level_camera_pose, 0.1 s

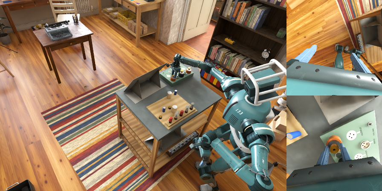R 370 1173 1484, 0 100 0, -42 0 91, 34. L 410 1074 571, 0 100 0, 1 0 100, 110. Base. Camera 1282, 4 70 71, 100 -5 0
R592793621500600500458500591034 L603768393500600500501500600110 B500500500

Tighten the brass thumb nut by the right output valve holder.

R592793621500600500430500571034
